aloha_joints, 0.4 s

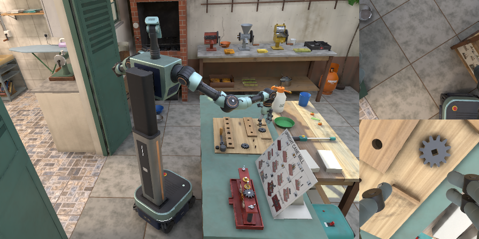R joints 24 52 58 46 -93 -7, 458 -643 106, 0 0 -100, 96 -29 0, 65, tips 0 -41 146, 12 40 147, -12 40 147. L joints 14 62 102 -119 83 -79, 541 488 254, 44 0 -90, 0 -100 0, 126, tips 0 75 145, 12 -74 147, -12 -74 147. Torso joints 823. Base. Camera -1072 -1115 1100, 65 54 -53, 62 -78 -4
[0.236, 1.087, 1.783, -2.084, 1.452, -1.381, 1.00, 0.000, 0.075, 0.145, 0.012, -0.074, 0.147, -0.012, -0.074, 0.147, 0.420, 0.910, 1.019, 0.803, -1.621, -0.130, 0.51, 0.000, -0.041, 0.146, 0.012, 0.040, 0.147, -0.012, 0.040, 0.147, 0.823, 0.000, 0.000, 0.000]

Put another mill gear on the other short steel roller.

[0.250, 1.067, 1.771, -2.099, 1.466, -1.394, 1.00, 0.000, 0.075, 0.145, 0.012, -0.074, 0.147, -0.012, -0.074, 0.147, 0.433, 0.900, 1.007, 0.786, -1.623, -0.134, 0.52, 0.000, -0.042, 0.146, 0.012, 0.041, 0.147, -0.012, 0.041, 0.147, 0.823, 0.017, 0.001, 0.028]
